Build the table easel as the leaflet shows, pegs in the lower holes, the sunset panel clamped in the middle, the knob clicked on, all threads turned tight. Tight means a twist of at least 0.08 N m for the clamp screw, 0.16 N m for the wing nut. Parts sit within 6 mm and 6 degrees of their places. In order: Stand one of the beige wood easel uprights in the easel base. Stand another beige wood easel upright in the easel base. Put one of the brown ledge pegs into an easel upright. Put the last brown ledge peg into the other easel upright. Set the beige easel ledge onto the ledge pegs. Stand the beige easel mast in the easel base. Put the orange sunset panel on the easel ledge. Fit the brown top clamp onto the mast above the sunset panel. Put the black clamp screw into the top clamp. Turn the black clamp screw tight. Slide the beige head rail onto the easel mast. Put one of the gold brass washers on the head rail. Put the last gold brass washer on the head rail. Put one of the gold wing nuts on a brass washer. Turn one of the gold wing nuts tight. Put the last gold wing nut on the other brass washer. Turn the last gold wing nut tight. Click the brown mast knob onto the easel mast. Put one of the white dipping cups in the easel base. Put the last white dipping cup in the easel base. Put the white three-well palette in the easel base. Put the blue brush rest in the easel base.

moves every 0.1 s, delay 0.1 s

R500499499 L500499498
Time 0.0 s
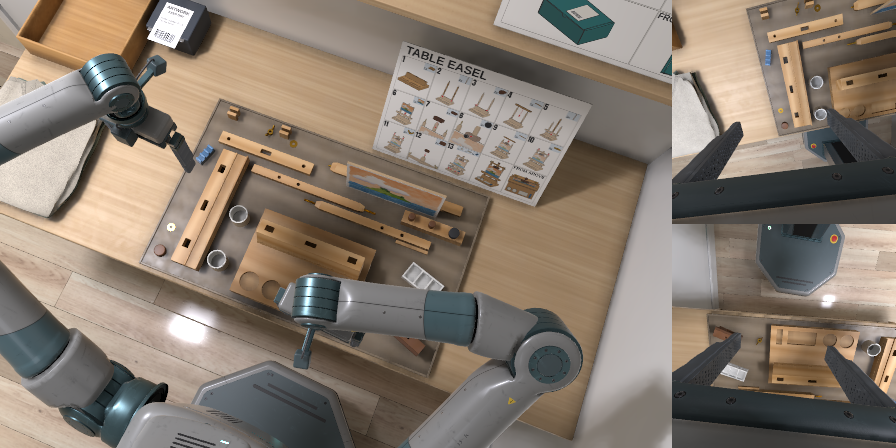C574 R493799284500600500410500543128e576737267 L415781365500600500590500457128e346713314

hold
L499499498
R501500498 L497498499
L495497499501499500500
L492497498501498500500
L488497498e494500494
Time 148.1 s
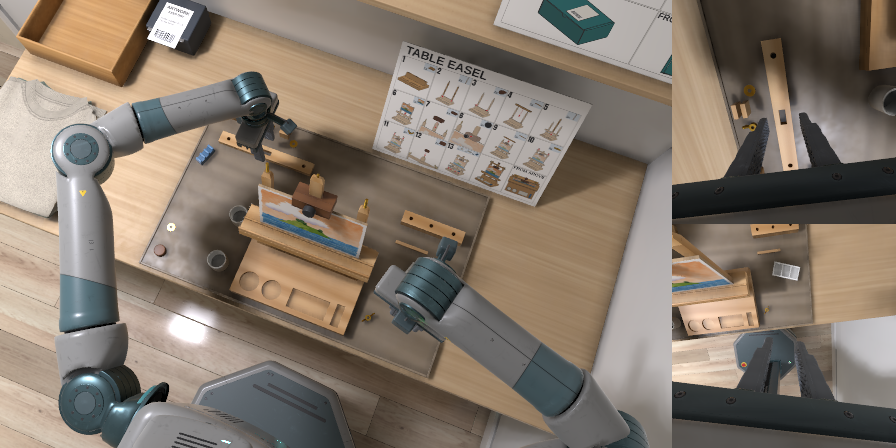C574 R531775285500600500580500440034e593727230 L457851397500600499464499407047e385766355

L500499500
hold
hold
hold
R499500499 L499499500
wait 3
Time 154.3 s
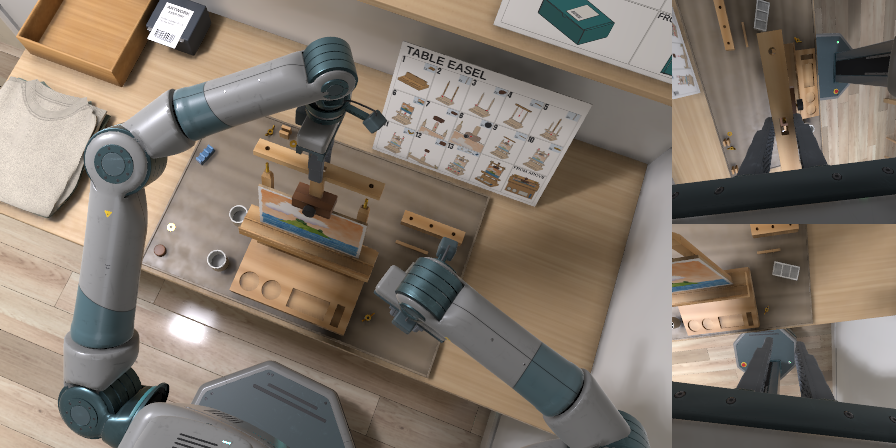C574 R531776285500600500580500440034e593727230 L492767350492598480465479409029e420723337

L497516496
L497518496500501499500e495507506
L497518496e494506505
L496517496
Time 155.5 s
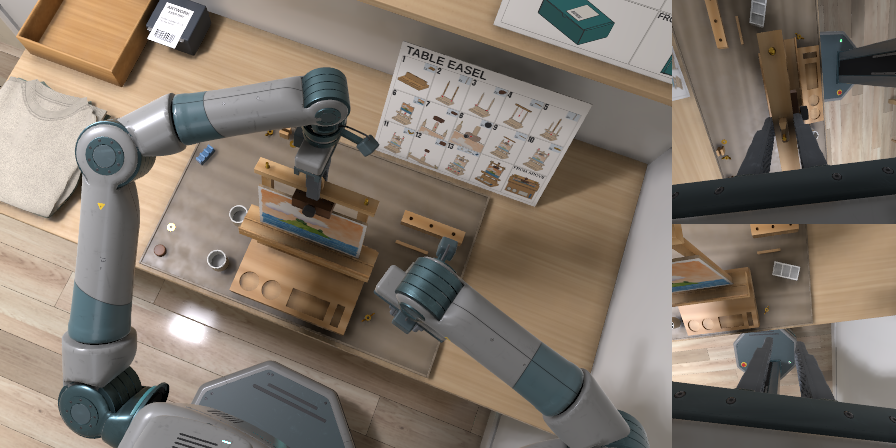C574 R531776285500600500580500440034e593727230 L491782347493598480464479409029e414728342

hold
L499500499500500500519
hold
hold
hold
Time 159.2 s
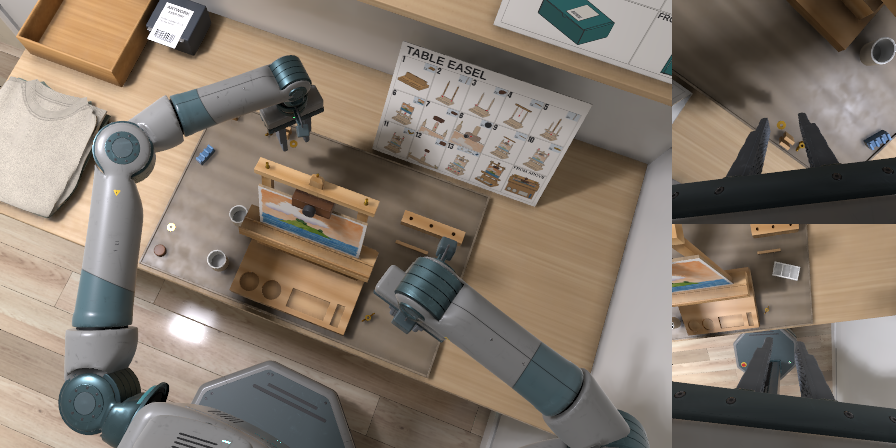C574 R531776285500600500580500440034e593727230 L475842397498600495410496456044e405764356

L495517516
L497507507
hold
hold
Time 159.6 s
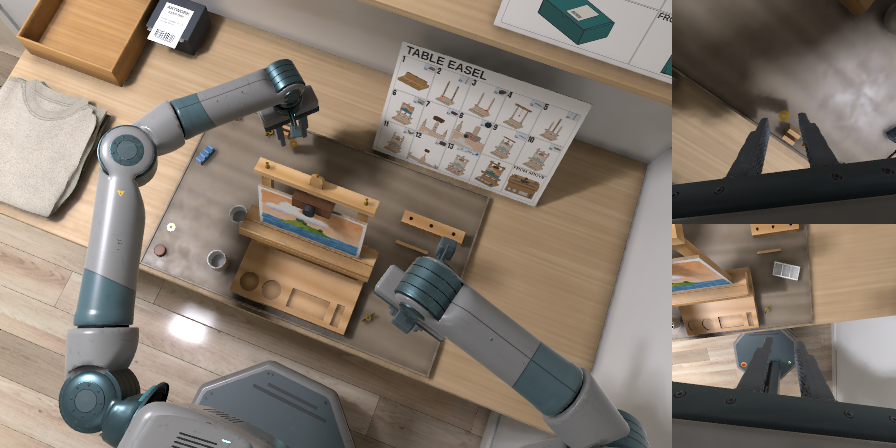C574 R531776285500600500580500440034e593727230 L474851404500600500409500459044e404770357

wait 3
L500499499
hold
hold
L500503499500500500481
L500507499
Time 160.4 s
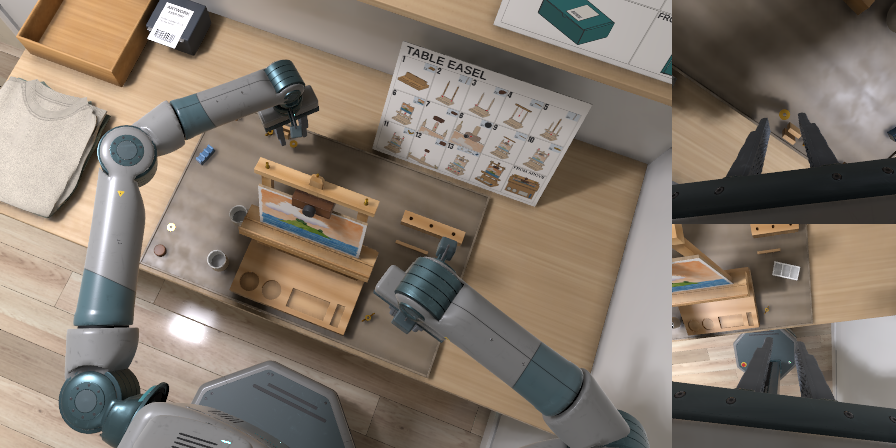C574 R531776285500600500580500440034e593727230 L474852404500600500409500459026e404770357

L499514499
L499520499e506511501
L499522499e506513501
L499520500e508511501
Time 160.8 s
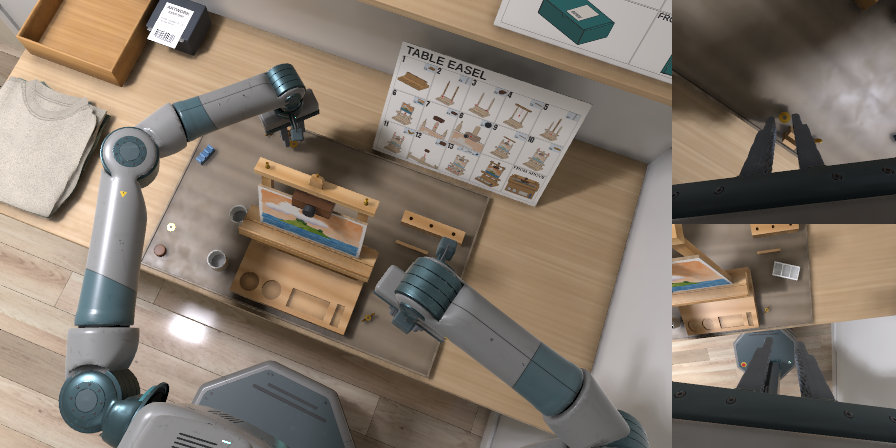C574 R531776285500600500580500440034e593727230 L474856404500600500409500459025e404772357

L499515500
L499511499
L499507499
hold
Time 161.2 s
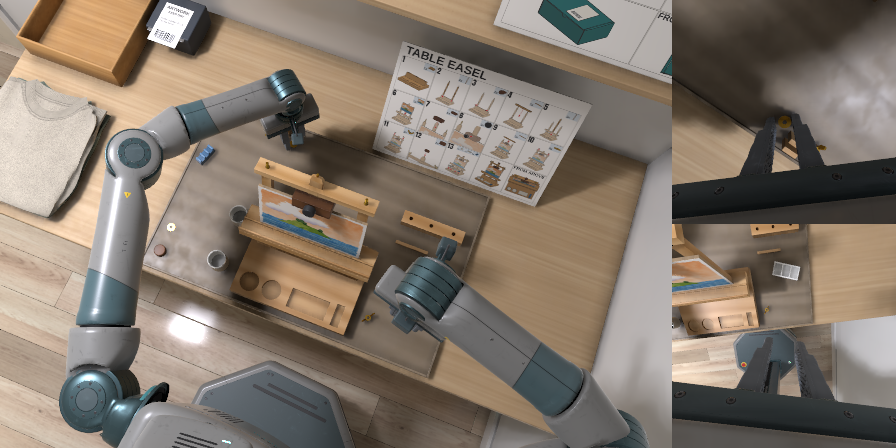C574 R531776285500600500580500440034e593727230 L474862404500600500409500459025e405775357

hold
L499501499500500500495
hold
hold
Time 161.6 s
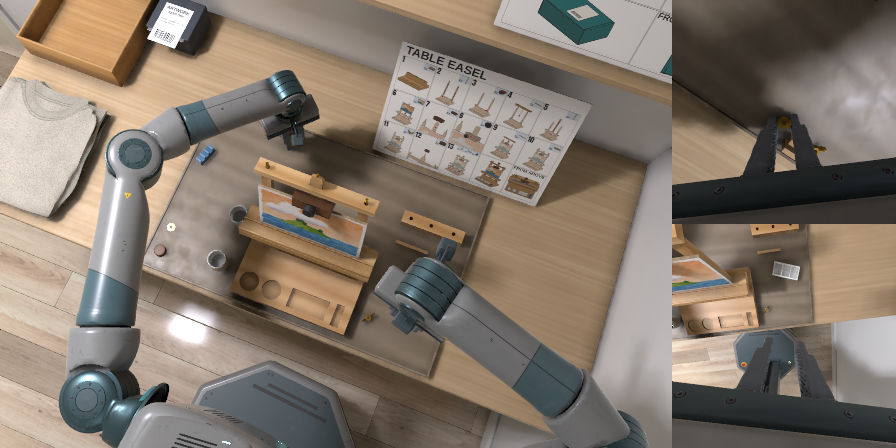C574 R531775284500600500580500440034e593727230 L474862404500600500409500459020e405775357

hold
L499501499500500500495
hold
L499501499500500500495
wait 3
L499497499
L499491499
L500480499
L500467498
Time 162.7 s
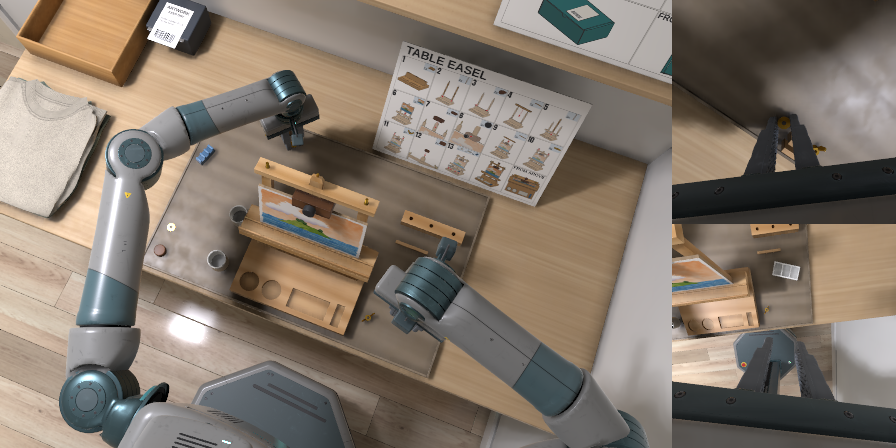C574 R531776285500600500580500440034e593727230 L474862404500600500409500459019e405775357

L499456493500498500500
L499446487499497500490e496470497
L499438479499494500500
L499431472499492501500
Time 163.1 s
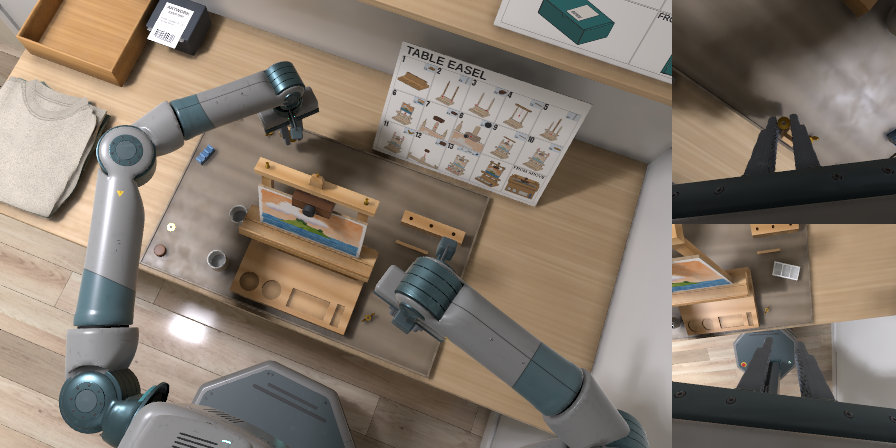C574 R531775285500600500580500440034e593727230 L474850403500600500410500457019e403769356

L499427467498490501500e492459492
L498425465498489501500e494459491
L498424464497488501500e495457488
L499424464497487502500
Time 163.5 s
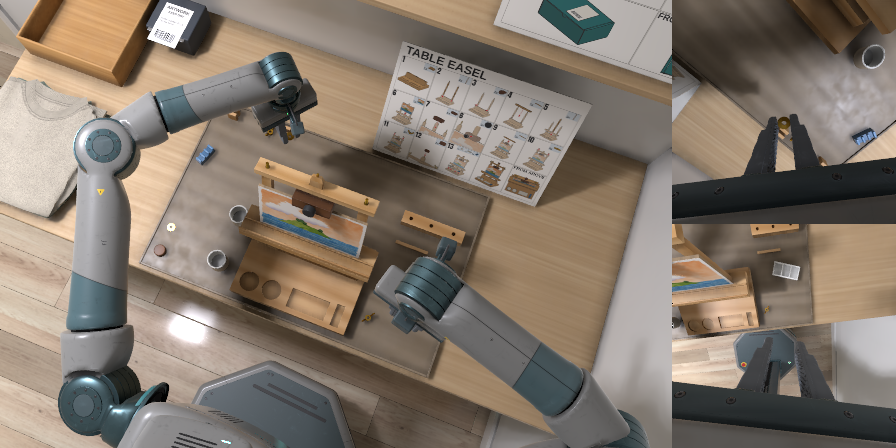C574 R531776285500600500580500440034e593727230 L474828394500600499414500448019e399755354

L500423464496485502500
L500423464496483503500e507460484
L500423463495481503500e509460483
L499423462495480504500e512459481
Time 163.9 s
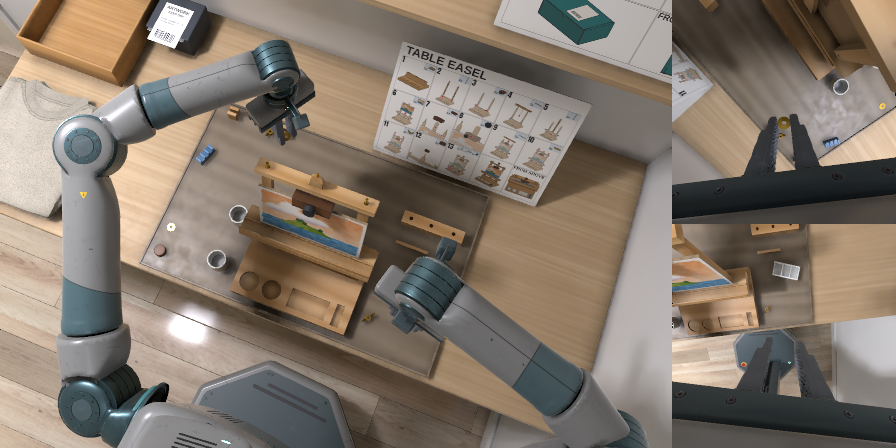C574 R531776285500600500580500440034e593727230 L474803383499600496424496436019e397742349

L498427459494477505500e513462480
L496433456493475506500e512465480
L493448454492474507500e507471483
L491463456493476507500
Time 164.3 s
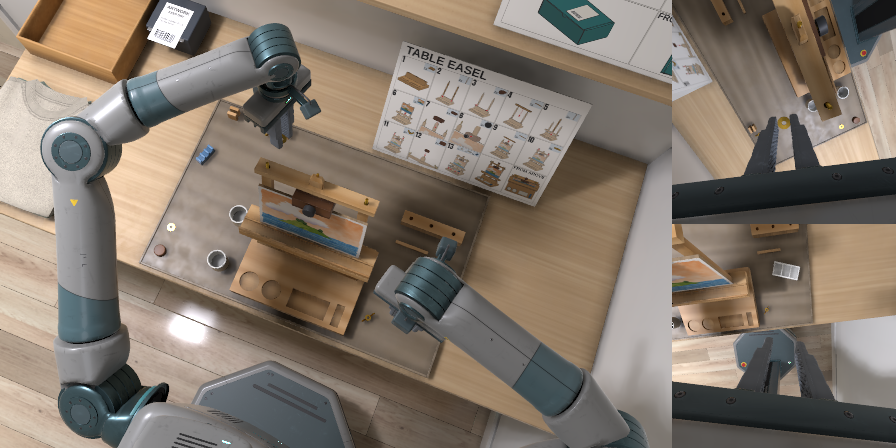C574 R531776285500600500580500440034e593727230 L473780371496599490442489419019e400728343

L490481464494482506500
L491493474495489504500
L493499485
hold
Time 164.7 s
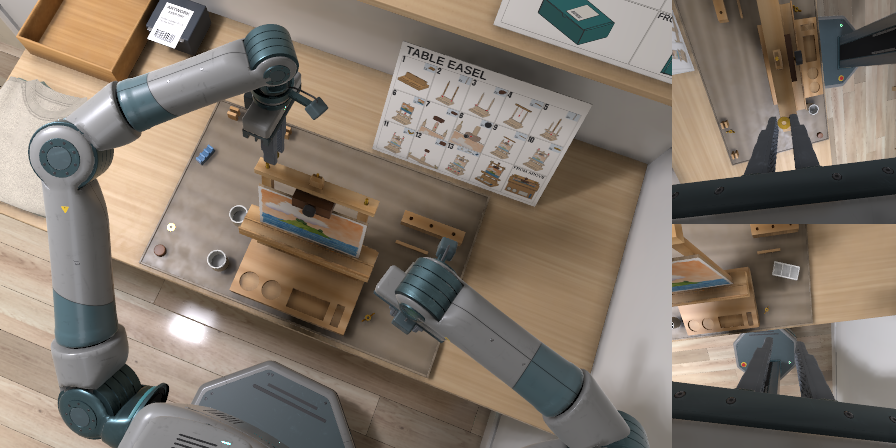C574 R531776284500600500580500440034e593727230 L471771358493598482462480410018e399722339

hold
hold
hold
L499501499
L497502500
